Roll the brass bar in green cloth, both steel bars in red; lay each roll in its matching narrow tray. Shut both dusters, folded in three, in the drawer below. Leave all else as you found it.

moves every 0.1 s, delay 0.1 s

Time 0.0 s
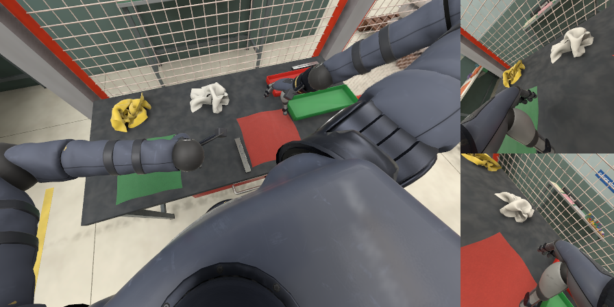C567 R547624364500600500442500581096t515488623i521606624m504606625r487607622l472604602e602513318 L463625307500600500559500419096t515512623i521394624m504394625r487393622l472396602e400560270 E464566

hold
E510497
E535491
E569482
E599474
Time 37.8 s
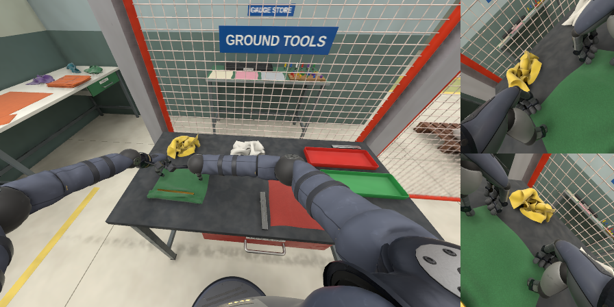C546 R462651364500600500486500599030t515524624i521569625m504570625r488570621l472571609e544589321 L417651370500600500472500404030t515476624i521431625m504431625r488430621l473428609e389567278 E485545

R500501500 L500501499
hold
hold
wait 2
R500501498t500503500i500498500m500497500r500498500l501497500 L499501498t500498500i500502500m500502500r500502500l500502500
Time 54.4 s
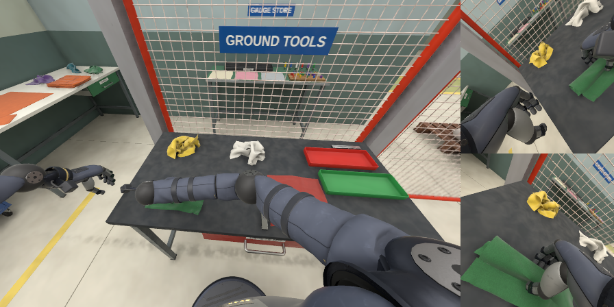C546 R436650336500600500512500599033t515516625i521565626m504565626r487564623l472563609e514592309 L377627331500600501473501404026t515474624i521433625m504433625r487432621l472431609e362550235 E485545

Ri500492499m500493499r501498499l500495500
Rt500506499i500497499m500493499l500495500
Rt500507499i499496499m500497499r501498499
Rt501521497i499489497m501494497
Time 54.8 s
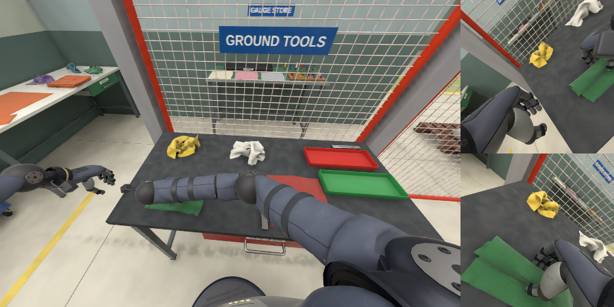C546 R436651336500600500512500599033t515515625i521563626m504563627r488562622l472557609e514592309 L377627331500600501473501404026t515474624i521433625m504433625r487432621l472431609e362550235 E485545

Rt502534492i499482494m501490495r500496499
Rt503542486i499477491m501487494r500495498
Rt503542486
Rt503542486m500486494l501499500
Rt503542486i498476491
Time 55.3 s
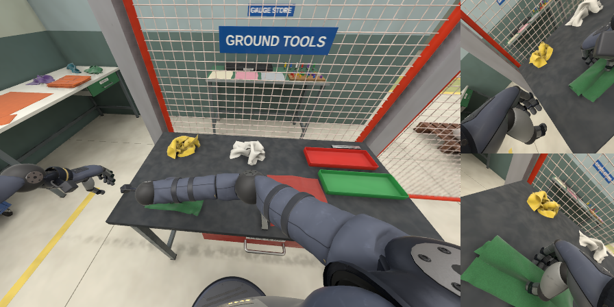C546 R436650336500600500512500599031t516517625i522563626m504563627r487562622l472556609e514592309 L377627331500600501473501404026t515474624i521433625m504433625r487432621l472431609e362550235 E485545

Rt503543485i498475490m501485494l500498500
Rt503544485i497474490m501484494l500497500
hold
hold
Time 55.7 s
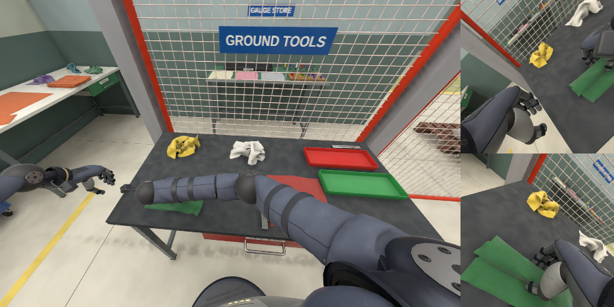C546 R436650336500600500512500599031t516517625i515563626m503562627r487562622l472553609e514592309 L377627331500600501473501404026t515474624i521433625m504433625r487432621l472431609e362550235 E485545

Rt503545485i504474491m501483494
Rl500499500
Ri505473490m502483493
Rt503546484i505472490m502482493l500498500
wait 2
Rt504547484
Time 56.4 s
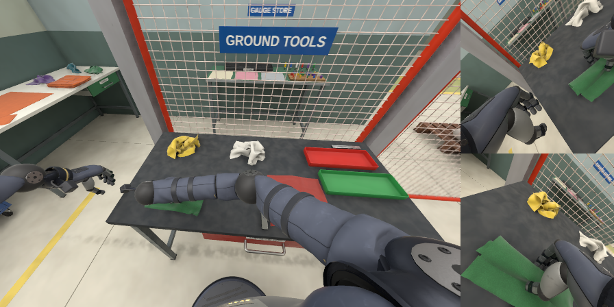C546 R436650336500600500512500599031t516516625i515563627m502562628r487561621l472551609e514592309 L377627331500600501473501404026t515474624i521433625m504433625r487432621l472431609e362550235 E485545

Ri504472489l500499500
Rm503482492
R501500500
R500496500m502482492
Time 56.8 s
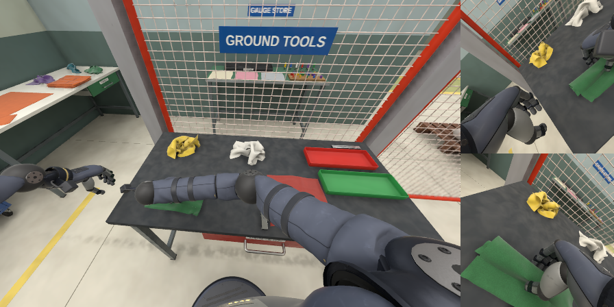C546 R436650336500600500512500599031t518516625i525562628m505561628r487560621l472550609e514592309 L377627331500600501473501404026t515474624i521433625m504433625r487432621l472431609e362550235 E485545

R500491500
R500485500e501492506
R501480501t502549483i494473489m500481492e502489508
R503475502t503549483i494473489l500499500
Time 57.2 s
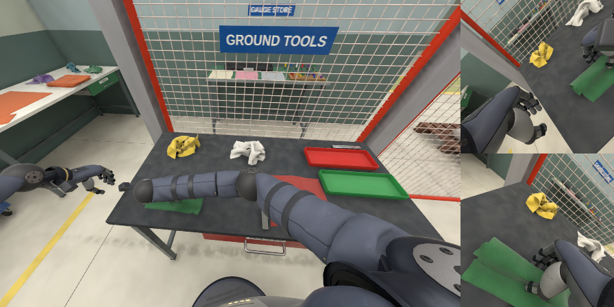C546 R437646335500600500512500599031t516515625i525561627m505561628r488560621l472550609e515590310 L378627331500600501473501404026t515474624i521433625m504433625r487432621l472431609e363550234 E485545

R509475504500499500500
R515474507t504549483i496471488e516488515
R521476510m501479491e521482519
R525478512500499500500i497470488e525482519
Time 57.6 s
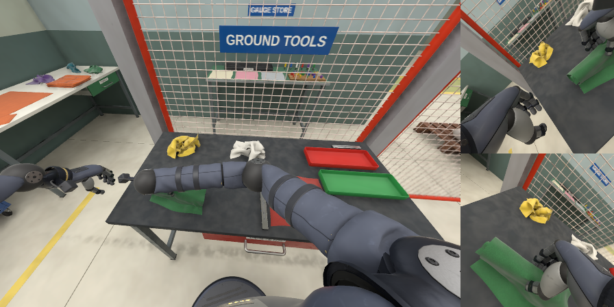C546 R443635339500600500511500599031t516517625i522562628m503563629r488558620l472549609e521584317 L378627331500600501473501404026t515474624i521433625m504433625r487432621l472431609e363550234 E485545

R528483512e528490515
R530489511501499500500t504549482i498469487m503479490e530495512
R534493513502499500500r500499500e533498510
R538494514502499500500e537497509
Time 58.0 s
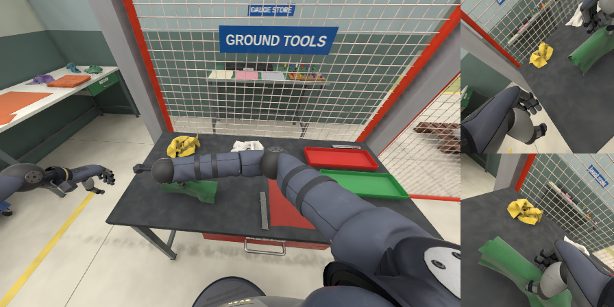C546 R454631344500600502510498600030t516517626i520563628m502561629r488557620l472549609e531581321 L377627331500600501473501404026t515474624i521433625m504433625r487432621l472431609e362550234 E485545

R542495516502499499500t503537485i499479491e541496508
R543494515502499500500i499479491m501492497r500499500e542495506
R543497514502499500500t503525488e543496503
R542501514502499499500t503527487i498478490m501492497r500499500e542494501
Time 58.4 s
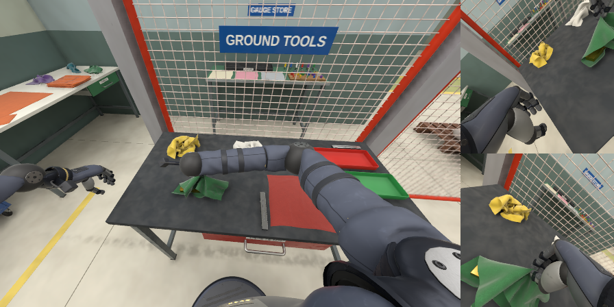C546 R474629352500600506508494600000t517539622i521551626m504547624r488556620l472549609e554579325 L377627331500600501473501404026t515474624i521433625m504433625r487432621l472431609e362550234 E485545

R540502514502499499500m501491496r500499500e538496498
R537499513503500499500t503528486i497477489e536501495
R533500511503500499500t503529486r500499500e530501494
R529502510503500500500m500491495e528499494
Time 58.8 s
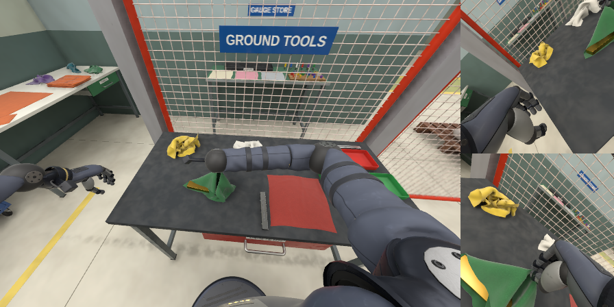C546 R491630358501599510507490599000t517539622i522551626m505547625r488555620l472549609e570579323 L377627331500600501473501404026t515474624i521433625m504433625r487432621l472431609e362550234 E485545

R523503508503500500500r500499500e522497495
R518502505503500500500m500490495e516499495
R510501503t502530485r500499500
R504500501r500499500
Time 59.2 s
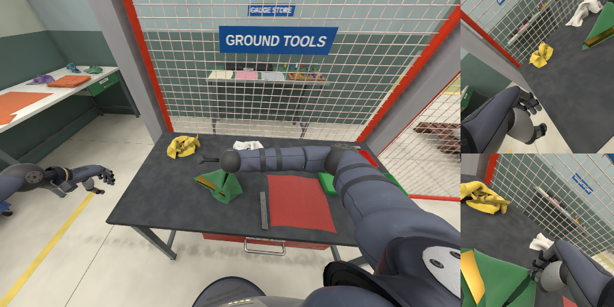C546 R498631360501599514507486599000t517539623i522551626m505545625r488554620l472549609e576578322 L377627331500600501473501404026t515474624i521433625m504433625r487432621l472431609e362550234 E485545

hold
Rr500499500
hold
Rr500499500
Rr500499500
hold
Rr500499500
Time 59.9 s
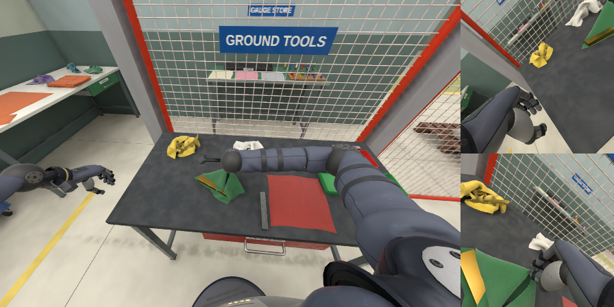C546 R499631360501599514507486599000t517539623i522551626m504544624r488552620l472549609e577578321 L377627331500600501473501404026t515474624i521433625m504433625r487432621l472431609e362550235 E485545

Rr500499500
hold
Rr500499500
Rr500499500
hold
Rr500499500
Rr500499500
hold
Rr500499500
Rr500499500
hold
Rr500499500
Rr500499500
hold
Rr501498500
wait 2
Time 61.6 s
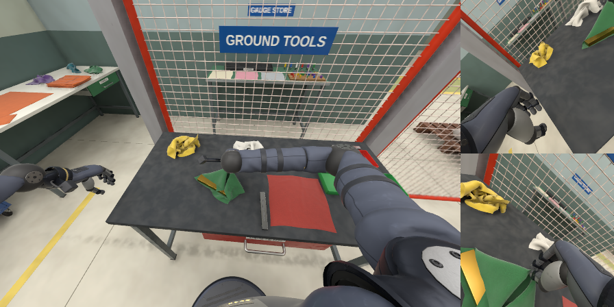C546 R499631360501599514507486599000t517539623i522551626m504544624r488548620l472549609e577578321 L377627331500600501473501404026t515474624i521433625m504433625r487432621l472431609e362550235 E485545

hold
Rr500499499
hold
hold
hold
Rr500501500
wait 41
R504502504499500500500
R508505508
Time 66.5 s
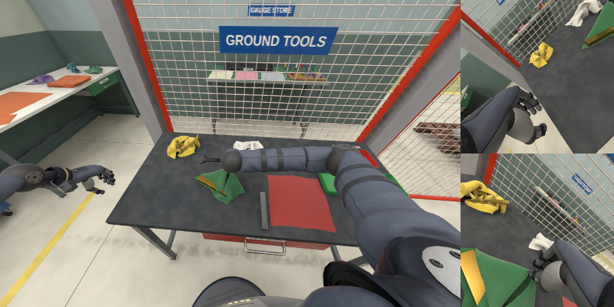C546 R499631361501599513507487599000t517539623i522551626m504544624r489547619l472549609e578578321 L377627331500600501473501404026t515474624i521433625m504433625r487432621l472431609e362550235 E485545

R510509510498500500500
R511511511497500500500
R510512511497500500500
R508513510497501500500
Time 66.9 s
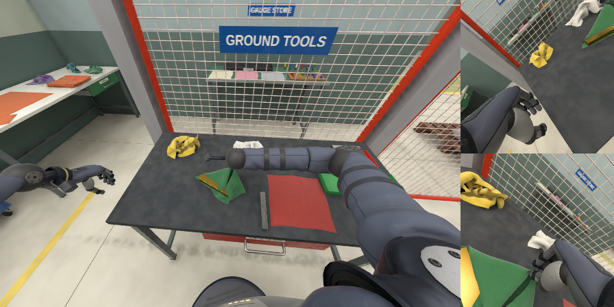C546 R503636365501600510507490599000t517539623i522551626m504544624r489547619l472549609e580579320 L377627331500600501473501404026t515474624i521433625m504433625r487432621l472431609e362550235 E485545

R506514508497500500500
R504515507497500500500
R504517507496500500500
R503518506496500501500e498502500
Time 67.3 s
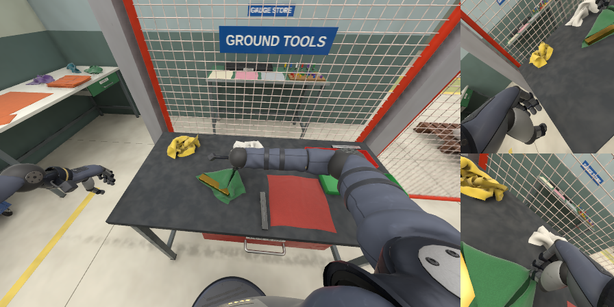C546 R505643369501600504507496600000t517540623i522551626m504544624r489547619l472549609e580581319 L377627331500600501473501404026t515474624i521433625m504433625r487432621l472431609e362550235 E485545

R502516504497500501500
R501511502498500500500
R501506501
hold
